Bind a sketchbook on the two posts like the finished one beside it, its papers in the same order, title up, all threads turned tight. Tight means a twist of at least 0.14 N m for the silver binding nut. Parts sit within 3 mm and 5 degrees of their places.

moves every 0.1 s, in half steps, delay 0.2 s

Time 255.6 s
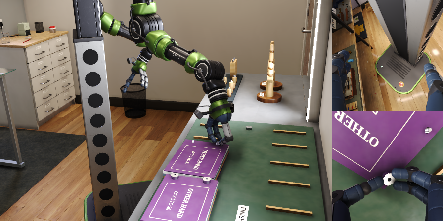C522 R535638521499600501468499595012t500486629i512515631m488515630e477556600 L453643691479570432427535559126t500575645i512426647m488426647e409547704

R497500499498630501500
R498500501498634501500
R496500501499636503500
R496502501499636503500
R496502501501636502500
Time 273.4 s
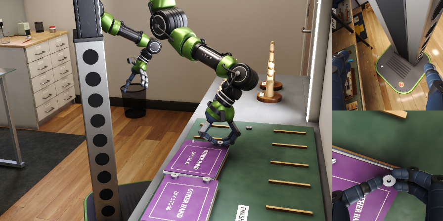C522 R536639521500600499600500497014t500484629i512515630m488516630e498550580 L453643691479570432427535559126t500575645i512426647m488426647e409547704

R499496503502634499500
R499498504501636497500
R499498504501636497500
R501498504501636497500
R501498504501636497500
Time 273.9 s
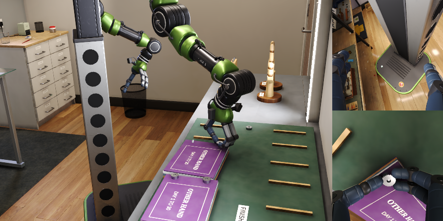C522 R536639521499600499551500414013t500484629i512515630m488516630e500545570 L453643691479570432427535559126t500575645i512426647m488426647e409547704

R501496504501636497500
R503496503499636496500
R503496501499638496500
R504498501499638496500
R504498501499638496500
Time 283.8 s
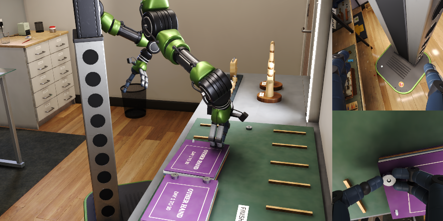C522 R536639522498600500447499415014t500485629i512515630m488515631e489551576 L453643691479570432427535559126t500575645i512426647m488426647e409547704

R504496499497636497500
R504496499497636497500
R504496499497634497500
R502496499495622497500
R502496499495610497500
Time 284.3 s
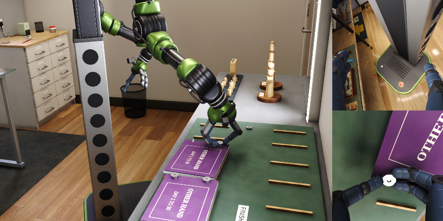C522 R536639521498600501400498500013t500485629i512515630m488516631e480555592 L453643691479570432427535559126t500575645i512426647m488426647e409547704

R503496497495590497500
R503496497495556497500
R506496498497526497500
R504496499t500504498m500494497
hold
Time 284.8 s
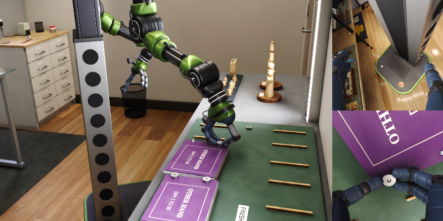C522 R536639521499600501428498569013t500485629i512515630m488515631e477556599 L453643691479570432427535559126t500575645i512426647m488426647e409547704

R500496500497500499500t500502500i500497499m500496498
R500496500
Rt500503499
R500496500t500502499i500498499m500497498
R500492500t500501500i500500499m500499500
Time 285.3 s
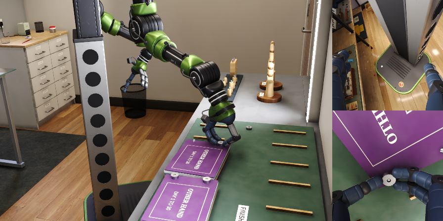C522 R537639521500600500430499571014t500484630i512515631m488515631e477556600 L453643691479570432427535559126t500575645i512426647m488426647e409547704

R498490501500488500500t500499500i500501500m500501500
R499492503500458500500t500497500i500503500m500503500
R499496503500430500500t500496500i500504500m500504500
R501498502500404500500t500494500i500505500m500505500
R500500500502386499500
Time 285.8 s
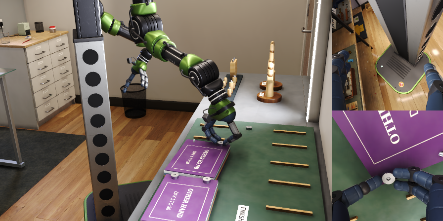C522 R537638521499600500421499561017t500482630i512517631m488517631e477556600 L453643691479570432427535559126t500575645i512426647m488426647e409547704

R500498500502374499500
R500498500501370497500
R500498500501368497500
R500498500501368497500
R498498501502370499500
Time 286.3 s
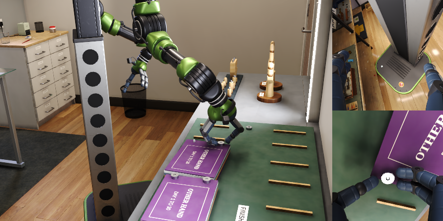C522 R537638521499600500402499479027t500477630i512521631m488521631e481555591 L453643691479570432427535559126t500575645i512426647m488426647e409547704

R499498503502370499500
R499498503500370500500
R499496503500368500500
R499496503501370502500
R499496503503370501500
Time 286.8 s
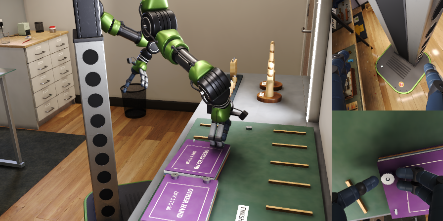C522 R537638521500600499463499407027t500477630i512521631m488521631e489550576 L453643691479570432427535559126t500575645i512426647m488426647e409547704

R499498503503370501500
R497498503503370501500
R499498503500370500500
R499498503500370500500
R499498503500370500500
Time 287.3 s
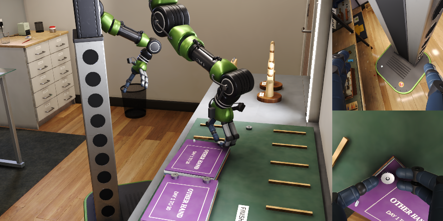C522 R536638521500600500557500418027t500477630i512521631m488521631e499545569 L453643691479570432427535559126t500575645i512426647m488426647e409547704

R496498501500370500500
R496498501500368500500
R496498501498368501500
R499498503498370501500
R499498503498370501500
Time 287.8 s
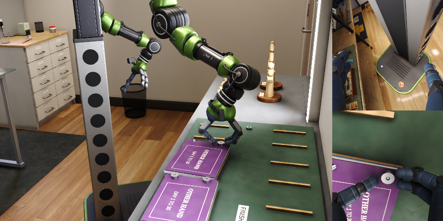C522 R537638521501600501600499502027t500477630i512521631m488521631e499548577 L453643691479570432427535559126t500575645i512426647m488426647e409547704

R499498503500370500500
R496498501500370500500
R498498501500370500500
R498498501497370499500
R498498501497396499500
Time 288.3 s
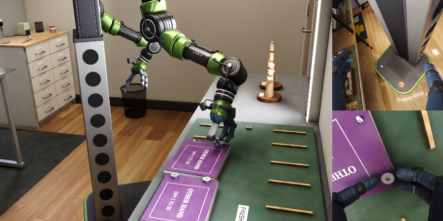C522 R537638521500600501554499584027t500477630i512521631m488521631e488554590 L453643691479570432427535559126t500575645i512426647m488426647e409547704

R498498501497440499500
hold
hold
hold
Rt500502500i500499500m500499500
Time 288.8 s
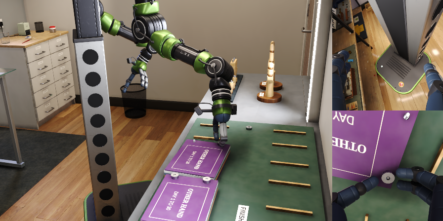C522 R537638521499600500501500600027t500477630i512521631m488521631e480556598 L453643691479570432427535559126t500575645i512426647m488426647e409547704

R497504503t500506500i500495500m500495500
R497510503501500497500
Rt500506500i500495500m500495500
Rt500501500i500495500m500494500
Rt500500499i500495500m500495500
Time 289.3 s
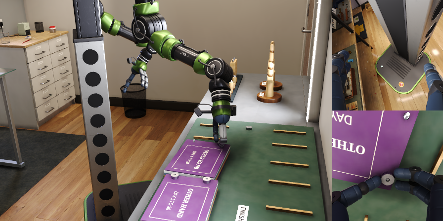C522 R536639521500600500501500600018t500482630i512517631m488517631e480556598 L453643691479570432427535559126t500575645i512426647m488426647e409547704

R499502503500504500500i500495500m500499499
R499502503500528500500i500495500m500500499
R498500501500556500500t500503499i500500499m500498499
R498500501500578500500t500505498i500499499m500496499
R500500500501586502500t500507497i500498498m500495498
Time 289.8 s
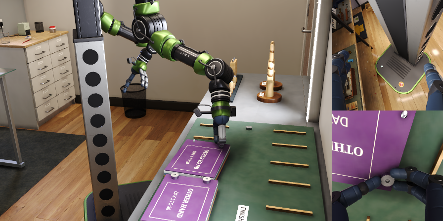C522 R536639521501600501509499600015t500481630i512512631m488515631e480556597 L453643691479570432427535559126t500575645i512426647m488426647e409547704

R498500501501588502500t500505498
R498500501501588502500i500498499
R498498501501586502500
R498498501501586502500t500505498m500494498
R498498501500586500500i500497498
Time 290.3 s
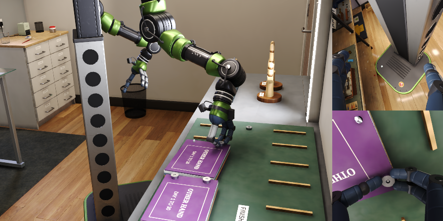C522 R536640522501600500567499574013t500483629i512512630m488515631e488554591 L453643691479570432427535559126t500575645i512426647m488426647e409547704

R498498501500588500500t500503499i500498499m500495498
R498500501500588500500
R498500501501586502500t500504498m500494497
R498500501501586502500i500497498
R496498501503586501500t500505498
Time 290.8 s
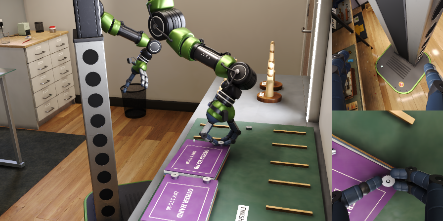C522 R536640522501600500598499518013t500483629i512513630m488515631e496551582 L453643691479570432427535559126t500575645i512426647m488426647e409547704

R496498501502588499500
R496498501502588499500
R496498501500586500500m500493497
R498498501500586500500
R498498501500586500500
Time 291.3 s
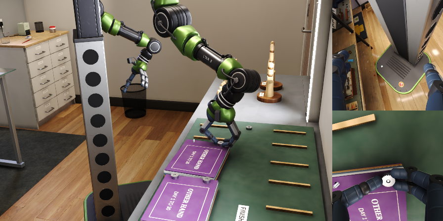C522 R536640522500600500589500455013t500484629i512513630m488515631e501547573 L453643691479570432427535559126t500575645i512426647m488426647e409547704

R498498501502588499500
R498498501502588499500
R498498501499588498500
R498498501499588498500
R499498503499588498500
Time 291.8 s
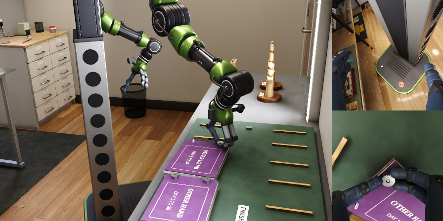C522 R536640522500600501543501410013t500483629i512513630m488515631e500545568 L453643691479570432427535559126t500575645i512426647m488426647e409547704

R499498503499586498500
R499498503499586498500
R500498500499588498500
R500498500499588498500
R500498500499588498500
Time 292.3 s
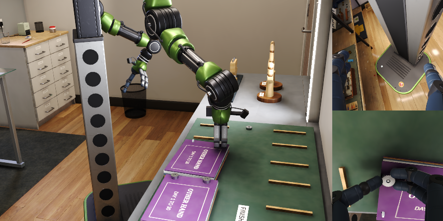C522 R536640522500600500480500402013t500484629i512513630m488515631e493548572 L453643691479570432427535559126t500575645i512426647m488426647e409547704

R501498502499588498500t500503498m500494497
R501498502500588500500t500503499
R501498502500586500500
R501498502500586500500t500504498m500493497
R501498502497586499500i500496498
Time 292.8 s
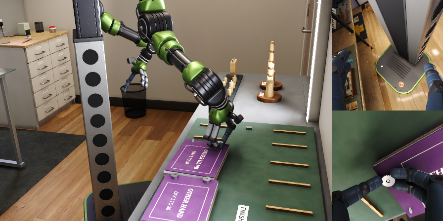C522 R536640522500600501424500435013t500483629i512513630m488515631e486552580 L453643691479570432427535559126t500575645i512426647m488426647e409547704

R501500502497588499500
R501498502497588499500
R500498500500588500500
R500498500500586500500
R502498499498586501500
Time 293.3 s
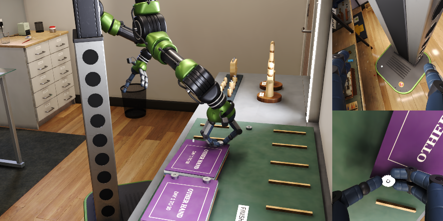C522 R536640522500600501400500501013t500483629i512513630m488515631e480555593 L453643691479570432427535559126t500575645i512426647m488426647e409547704

R500500500498586501500
R500500500498588501500
R500500500498582501500
R502498499497558499500
R502498499497530499500
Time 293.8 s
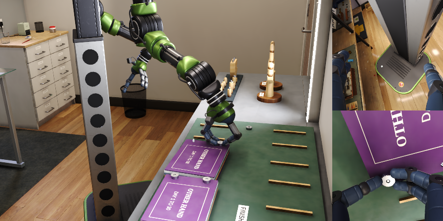C522 R536640522500600501417499556013t500483629i512512630m488515631e477556599 L453643691479570432427535559126t500575645i512426647m488426647e409547704

hold
Rt500503499i500497498
hold
Rt500502499i500498498m500495497
R500494500t500501499i500499499m500498499
R500490500500496500500t500499500i500501500m500501500
R500490500500468500500t500498500i500502500m500502500
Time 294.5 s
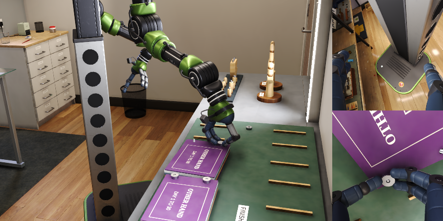C522 R536640522501600500430500571013t500483629i512513630m488515632e476556600 L453643691479570432427535559126t500575645i512426647m488426647e409547704

R499494503500438500500t500496500i500504500m500504500
R499498503500410500500t500495500i500506500m500506500
R501500502500390500500i500507500m500505499
R500498500499376498500
R502498499499368498500
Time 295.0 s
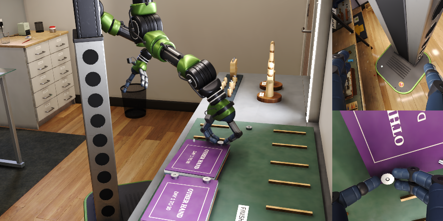C522 R536638522500600501412500548021t500479629i512516630m488519632e477556599 L453643691479570432427535559126t500575645i512426647m488426647e409547704

R500498500499366498500
R501498502499366498500
R498498501501366497500
R498498501502364499500
R499498503500364500500
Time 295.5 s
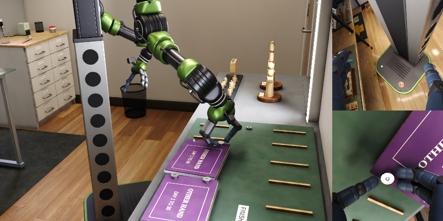C522 R537639522500600499411500455027t500477629i512521630m488522631e483554586 L453643691479570432427535559126t500575645i512426647m488426647e409547704

R499498503501366502500
R499498503501366502500
R499496503501366502500
R499496503500366500500
R499496503500366500500
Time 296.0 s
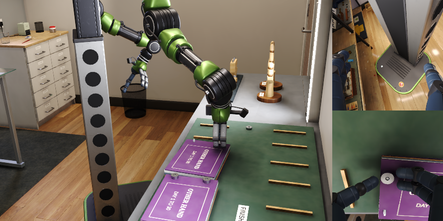C522 R536639522501600500491500400027t500477629i512521630m488522631e493548572 L453643691479570432427535559126t500575645i512426647m488426647e409547704

R499498503500366500500
R497498503500366500500
R497498503501366502500
R497498503498366501500
R499498503498366501500
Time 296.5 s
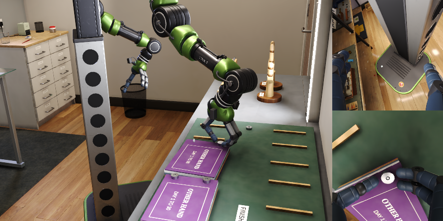C522 R536639522501600500579499439027t500477629i512521630m488522631e500546572 L453643691479570432427535559126t500575645i512426647m488426647e409547704

R497498503498366501500
R498498501498366501500
R498498501498366501500
R499498503498366501500
R499498503497366499500
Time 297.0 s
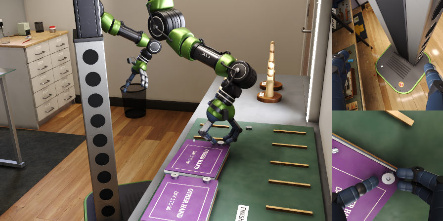C522 R536639522501600501594499535027t500477629i512521630m488522631e495551584 L453643691479570432427535559126t500575645i512426647m488426647e409547704

R499498503499366498500
R498498501499366498500
R498498501499370498500
R498500501499380496500
R498500501497392497500
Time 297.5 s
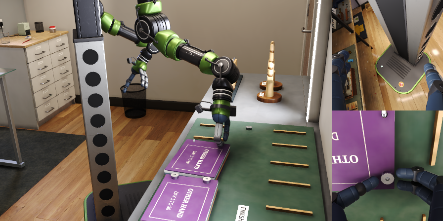C522 R536638522500600502520498598027t500477629i512521630m488522631e482556596 L453643691479570432427535559126t500575645i512426647m488426647e409547704

R499502498499416498500
R499508498505450503500
R499512498508478504500
hold
hold
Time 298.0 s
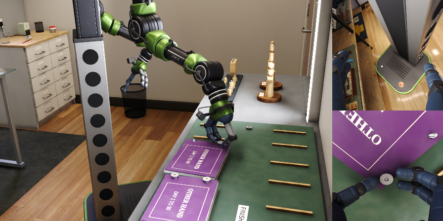C522 R536639522499600502449498586027t500477629i512521630m488522631e477556600 L453643691479570432427535559126t500575645i512426647m488426647e409547704

R497504505503500501500
Rt500499502
Rt500498502
Rt500503501i500495500m500495500
Rt500504501
Ri500495500m500495500
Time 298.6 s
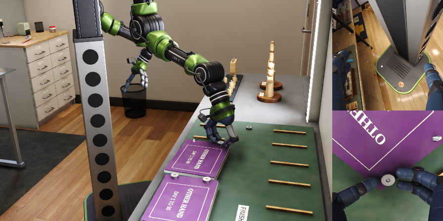C522 R537639522498600504447496585026t500478629i512521630m488522631e478556599 L453643691479570432427535559126t500575645i512426647m488426647e409547704

R497504505t500504501i500495500m500495500
R495504506503514501500t500504501i500495500m500495500
R495504506503540501500t500504501i500495500m500495500
R495504506503566501500t500501499i500499499m500499499
R495506504501580502500t500506496i500496497m500496497
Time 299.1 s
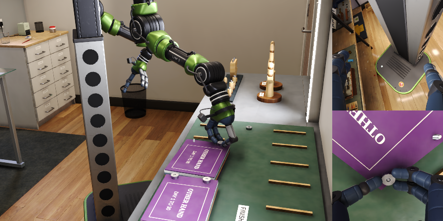C522 R537639522498600505450495587014t500483629i512514631m488515631e478556599 L453643691479570432427535559126t500575645i512426647m488426647e409547704

R495506504501586502500t500510493i500493495m500494495
R497504503501586502500t500512493i500492495m500493496
R495502504501588502500
R495502504501588502500
R495502504499588503500i500491496
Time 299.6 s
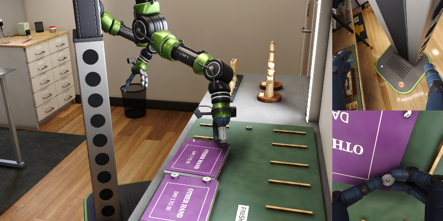C522 R537640522501600506506494600012t500484628i512514630m488513630e481556597 L453643691479570432427535559126t500575645i512426647m488426647e409547704

R495502504499586503500
R497502503499586503500
R497502503501586502500
R497502503501586502500
R497502503499588503500
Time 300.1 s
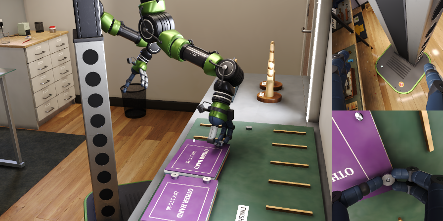C522 R537640522505600505564494576012t500484627i512514630m488513630e487554591 L453643691479570432427535559126t500575645i512426647m488426647e409547704

R497502503499588503500
R497502503499586503500
R497502503501586502500
R497502503501586504500
R497502505501588504500
